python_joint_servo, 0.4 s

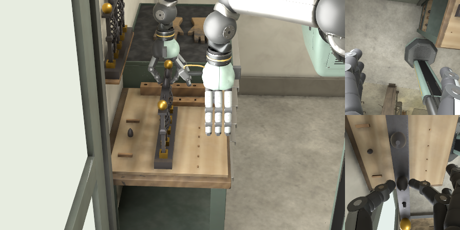R joints 108 27 -120 95 -62 16 -21, 557 -137 1112, -1 9 -100, -100 3 1, 21, tips 0 -21 144, 23 78 144, 0 18 147, -23 78 145. L joints 155 58 -142 127 -78 28 -123, 409 338 1269, 0 0 -100, 0 -100 0, 126, tips 0 76 145, 23 -74 147, 0 -74 147, -23 -74 147. Torso joints 920. Base. Camera 479 1578 2025, 3 -85 -52, -100 -3 -1
right.servo_j([1.884, 0.477, -2.094, 1.665, -1.090, 0.278, -0.361])
right.gripper.move(0.021)
right.move_thumb(0.000, -0.021, 0.144)
right.move_index(0.023, 0.078, 0.144)
right.move_middle(0.000, 0.018, 0.147)
right.move_ring(-0.023, 0.078, 0.145)
left.servo_j([2.701, 1.004, -2.476, 2.213, -1.364, 0.487, -2.142])
left.gripper.move(0.126)
left.move_thumb(0.000, 0.076, 0.145)
left.move_index(0.023, -0.074, 0.147)
left.move_middle(0.000, -0.074, 0.147)
left.move_ring(-0.023, -0.074, 0.147)
torso.move(0.920)
base.move(0.000, 0.000, 0.000)

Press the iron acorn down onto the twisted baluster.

right.servo_j([1.899, 0.408, -2.107, 1.642, -1.149, 0.273, -0.335])
right.gripper.move(0.025)
right.move_thumb(0.000, -0.023, 0.144)
right.move_index(0.023, 0.099, 0.132)
right.move_middle(0.000, 0.020, 0.147)
right.move_ring(-0.023, 0.098, 0.133)
left.servo_j([2.701, 1.003, -2.475, 2.215, -1.363, 0.488, -2.140])
